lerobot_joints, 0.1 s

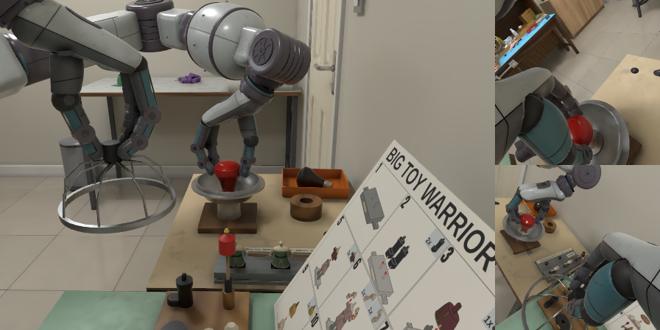R joints 144 34 -80 132 82 -76 63, 522 78 269, 0 0 -100, 76 65 1, 14, tips 21 40 153, 30 74 155, 6 73 155. L joints 151 64 -117 107 119 -114 -148, 574 408 124, 0 -2 -100, 98 -19 0, 47, tips 22 -23 153, 30 -90 155, 5 -90 154. Torso joints 282. Camera 803 -352 416, -23 91 -34, 97 24 -1
{"right_j1.pos": 144.2, "right_j2.pos": 34.3, "right_j3.pos": -80.4, "right_j4.pos": 132.2, "right_j5.pos": 81.7, "right_j6.pos": -75.8, "right_j7.pos": 62.9, "right_grip.pos": 11, "right_thumb_x.pos": 21.1, "right_thumb_y.pos": 39.5, "right_thumb_z.pos": 153.3, "right_index_x.pos": 29.8, "right_index_y.pos": 74.4, "right_index_z.pos": 154.8, "right_middle_x.pos": 5.8, "right_middle_y.pos": 72.8, "right_middle_z.pos": 154.7, "left_j1.pos": 151.0, "left_j2.pos": 63.5, "left_j3.pos": -116.8, "left_j4.pos": 106.8, "left_j5.pos": 118.7, "left_j6.pos": -114.4, "left_j7.pos": -148.4, "left_grip.pos": 39, "left_thumb_x.pos": 21.9, "left_thumb_y.pos": -22.8, "left_thumb_z.pos": 153.4, "left_index_x.pos": 30.1, "left_index_y.pos": -89.7, "left_index_z.pos": 154.9, "left_middle_x.pos": 5.1, "left_middle_y.pos": -90.3, "left_middle_z.pos": 153.9, "t1.pos": 282.2}

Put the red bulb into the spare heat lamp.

{"right_j1.pos": 144.3, "right_j2.pos": 34.2, "right_j3.pos": -80.4, "right_j4.pos": 132.2, "right_j5.pos": 81.7, "right_j6.pos": -75.9, "right_j7.pos": 62.9, "right_grip.pos": 0, "right_thumb_x.pos": 22.7, "right_thumb_y.pos": 53.5, "right_thumb_z.pos": 149.3, "right_index_x.pos": 29.3, "right_index_y.pos": 64.1, "right_index_z.pos": 151.8, "right_middle_x.pos": 5.6, "right_middle_y.pos": 68.7, "right_middle_z.pos": 152.7, "left_j1.pos": 151.0, "left_j2.pos": 63.6, "left_j3.pos": -116.9, "left_j4.pos": 106.9, "left_j5.pos": 118.7, "left_j6.pos": -114.4, "left_j7.pos": -148.3, "left_grip.pos": 39, "left_thumb_x.pos": 22.4, "left_thumb_y.pos": -22.2, "left_thumb_z.pos": 153.4, "left_index_x.pos": 30.3, "left_index_y.pos": -90.3, "left_index_z.pos": 154.9, "left_middle_x.pos": 4.7, "left_middle_y.pos": -91.0, "left_middle_z.pos": 154.0, "t1.pos": 282.2}
